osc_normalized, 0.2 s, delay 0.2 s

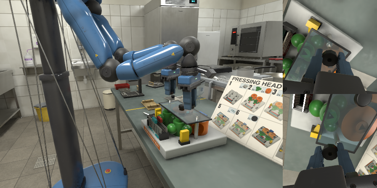R 549 -332 978, 6 -2 -100, 70 72 3, 31. L 516 -105 972, 0 0 -100, 78 63 0, 31. Base. Camera 340 -941 1208, 3 96 -28, 100 -4 -3

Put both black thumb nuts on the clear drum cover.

[0.063, 0.003, -0.012, 0.011, 0.033, 0.142, 0.55, 0.000, 0.000, 0.000, 0.000, 0.000, 0.000, 0.55, 0.000, 0.000, 0.000]
